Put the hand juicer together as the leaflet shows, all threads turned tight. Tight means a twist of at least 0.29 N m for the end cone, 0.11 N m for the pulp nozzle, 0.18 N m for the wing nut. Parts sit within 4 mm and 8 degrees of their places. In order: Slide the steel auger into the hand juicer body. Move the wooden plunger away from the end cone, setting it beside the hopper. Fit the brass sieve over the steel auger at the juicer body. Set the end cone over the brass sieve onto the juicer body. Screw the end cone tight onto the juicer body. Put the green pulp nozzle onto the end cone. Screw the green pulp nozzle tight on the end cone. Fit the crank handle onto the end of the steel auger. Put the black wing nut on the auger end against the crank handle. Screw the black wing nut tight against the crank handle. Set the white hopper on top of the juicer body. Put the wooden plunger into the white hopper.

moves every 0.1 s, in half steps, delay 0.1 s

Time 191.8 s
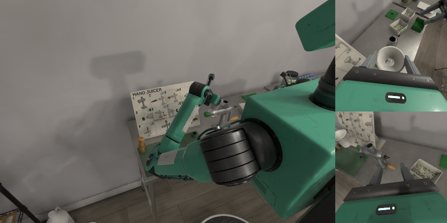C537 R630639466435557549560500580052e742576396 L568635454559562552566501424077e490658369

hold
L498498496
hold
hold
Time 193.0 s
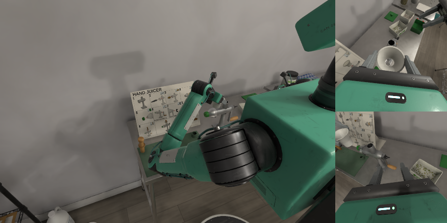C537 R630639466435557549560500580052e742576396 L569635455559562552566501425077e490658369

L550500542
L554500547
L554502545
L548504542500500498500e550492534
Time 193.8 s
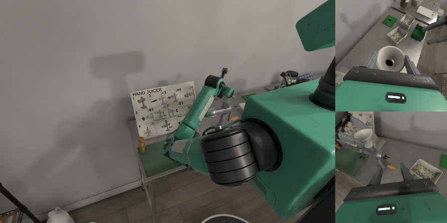C537 R630639466435557549560500580052e742576396 L588638471559562551565500424077e506654383

hold
hold
hold
L500500498
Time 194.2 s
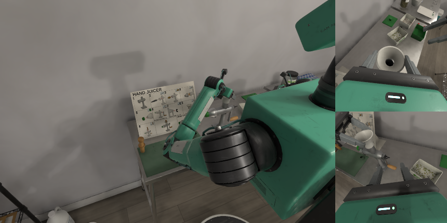C537 R630639466435557549560500580052e742576396 L587638471559562551566500424077e506654382

L498502498
L498506496
L498508496
L500510496
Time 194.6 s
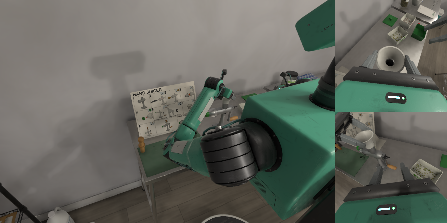C537 R630639466435557549560500580052e742576396 L587640471559562551566500424077e506655382

L500510498
L498510496
L498508496
L498508496
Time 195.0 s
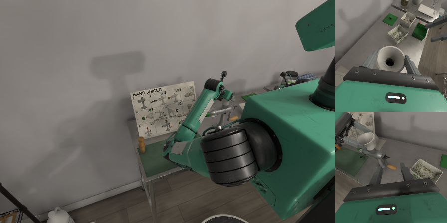C537 R630639466435557549560500580052e742576396 L587642471559562551566500424077e506656381

L500508498
L500508498
L500508496
L498510496
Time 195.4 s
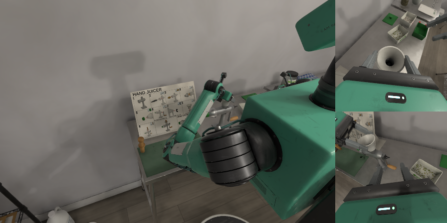C537 R630639466435557549560500580052e742576396 L587643471559562552566500424077e506657380

L498498498
hold
hold
L500498496
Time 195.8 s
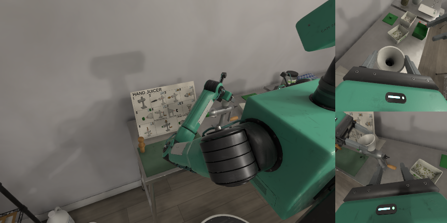C537 R630639466435557549560500580052e742576396 L587643471559562551565500424077e506656380

hold
hold
L498498496500500500527
hold
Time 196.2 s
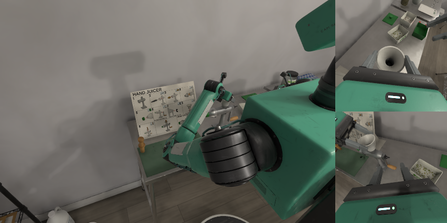C537 R630639466435557549560500580052e742576396 L587643471559562551566500424077e506656380

hold
hold
L496494494
L489482487
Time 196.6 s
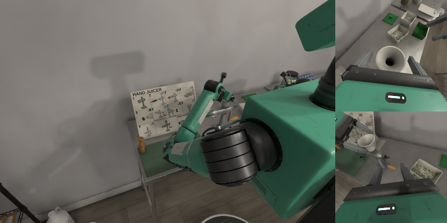C537 R630639466435557549560500580052e742576396 L587643471559562551566500424104e505656380

L477466479500500500460
L462452468500500500460
L444454459500500500463
L416478452500498500500
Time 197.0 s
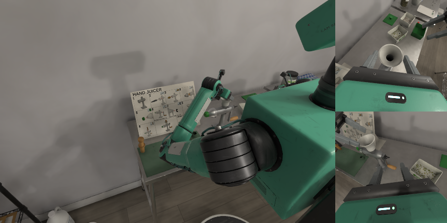C537 R630639466435557549560500580052e742576396 L582636467559562551566500425064e502655380

L395506447502496500500e431518433
L385522446e430522415
L385526448500496498500
L385530450500496498500
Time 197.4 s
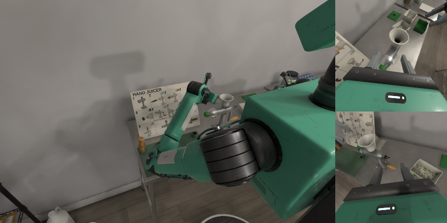C537 R630639466435557549560500580052e742576396 L560637456558562553567500426060e488658368

L385532450500496500500
L383530448500496500500
L383528448502496500500e443496397
L383530448502496500500e451492394
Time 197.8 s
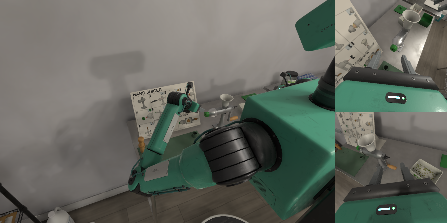C537 R630639466435557549560500580052e742576396 L536644446557561555570500428060e473658347

L383530450500496498500e453484396
L383530450500496498500e455476398
L385530450500496500500e463474402
L385530450500496500500
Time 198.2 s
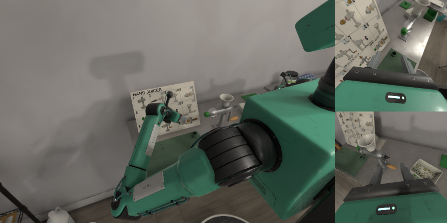C537 R630639466435557549560500580052e742576396 L509651435556560557572500430060e461654320

L385530448502496500500
L385530450502494500500
L385528450e488474426
L385528450500496500500e493478438
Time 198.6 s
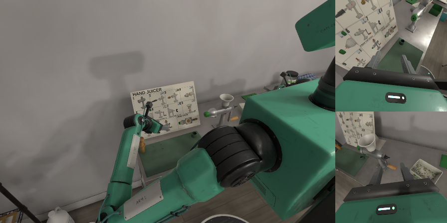C537 R630639465435557549560500580052e742576396 L485657424554560560574500433060e456647302

L385530450500496500500e497480446
L385530450500496500500
L391528451500496500500
L410524458500496498500
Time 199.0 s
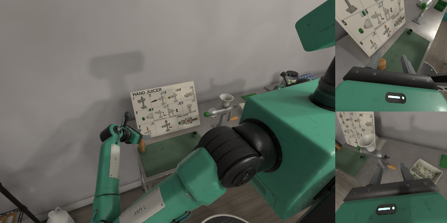C537 R630639466435557549560500580052e742576396 L464663415553559561576500435060e456644293

L437516471500496500500
L469508485
L492502494
hold
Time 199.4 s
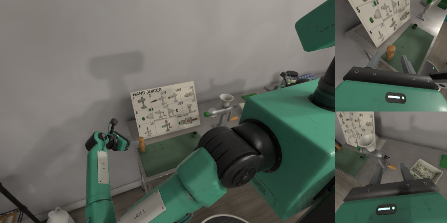C537 R630639466435557549560500580052e742576397 L453666410552559562577500436060e456642289

hold
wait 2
L502498500
hold
hold
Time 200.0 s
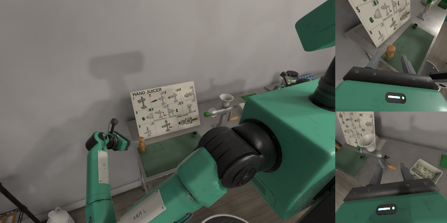C537 R630639466435557549560500580052e742576397 L453666411552559562577500436060e456642289

L502498498
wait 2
L506506504
L515516513
L523526523
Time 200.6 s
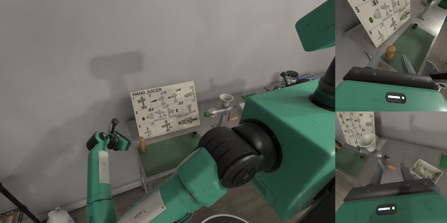C537 R630639465435557550560500580052e742576397 L454667411552559562577500436060e456642289

L528532531
L530534531
L527534529
L521530523
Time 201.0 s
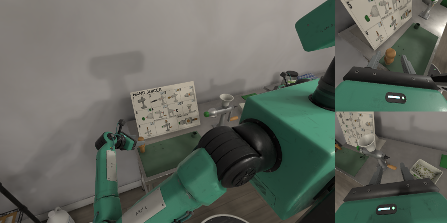C537 R630639466435557549560500580052e742576397 L460674418552559562577500436060e458646294

L517524517
L513514511
L506508506
L502502502
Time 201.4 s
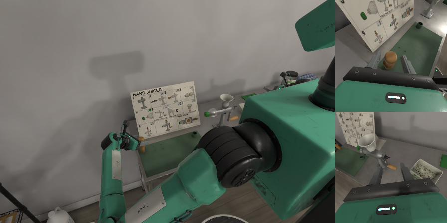C537 R630639466435557549560500580052e742576397 L463678421552559562577500436060e459649298

hold
hold
L500498498502500500460
hold
hold
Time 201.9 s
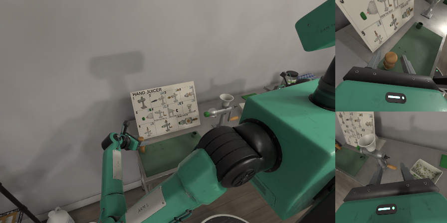C537 R630639466435557550560500580052e742576396 L463679422552559562577500436050e460650298

hold
hold
hold
L502482498e498500504
L504460498e492494504
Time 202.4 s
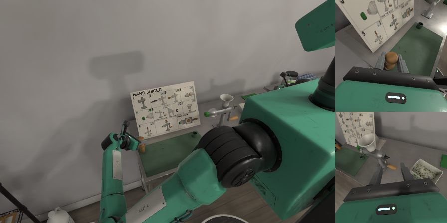C537 R630639466435557549560500580052e742576396 L463678422552559563577500436032e460650298

L512436501
L526422507500502500500
L561424517500504500500
L592436530500504498500
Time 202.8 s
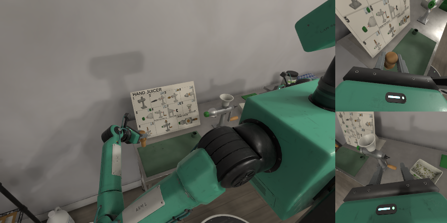C537 R630639465435557550560500580052e742576396 L466665423552559562577500436032e457647298

L610446537500504498500e502514548
L614448536500506500500e507520558
L612448535502506500500e509518566
L610446535502506500500e512518572
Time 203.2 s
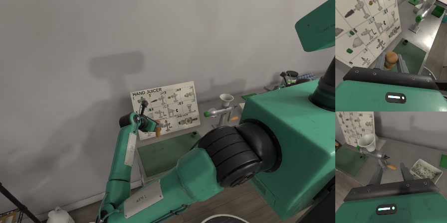C537 R630639466435557550560500580052e742576396 L489654431554559560574500433032e456648307

L610446535e516518581
L612446535500504500500e520518589
L612448535500506498500e525516597
L610448535500506498500e531514603
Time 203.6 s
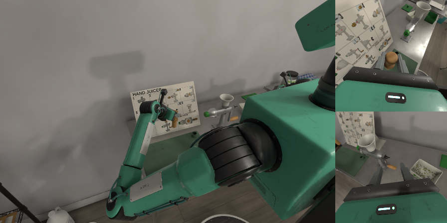C537 R630639466435557550560500580052e742576396 L512644438556559558572500431032e460652323

L610446535502506500500e537510606
L610446535502504500500
L610448533500504500500
L608448533500504498500
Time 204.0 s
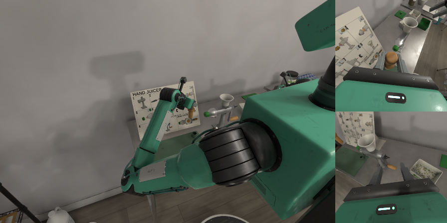C537 R630639466435557550560500580052e742576396 L535633446558559556570500428032e467654345

L608446535502506498500
L610446535502506500500e567484607
L610448535500504500500
L606450533500504500500
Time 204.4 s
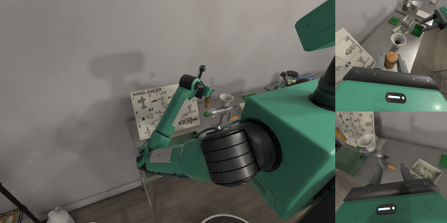C537 R630639466435557549560500580052e742576396 L561622455560559554567500426032e482650373

L587456526
L565466519502504500500
L534480508
hold
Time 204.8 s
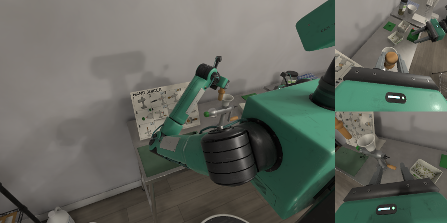C537 R630639466435557549560500580052e742576396 L575615460561559553565500424032e491646383

hold
hold
hold
hold
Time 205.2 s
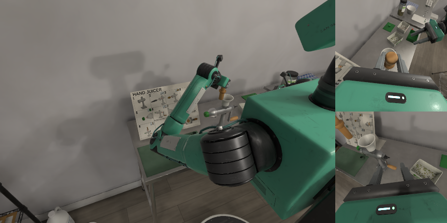C537 R630639466435557549560500580052e742576396 L575615460561559553565500424032e492645385

L498498496
hold
hold
L498498496
hold
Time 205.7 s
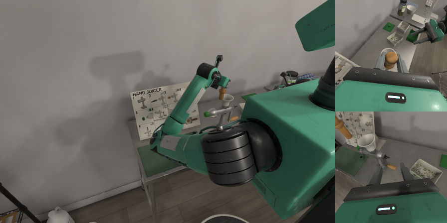C537 R630639466435557549560500580052e742576396 L575615460561559553565500424032e492645385

hold
L510500507
L523502521500500498500
L540504534
L546508542e545498526
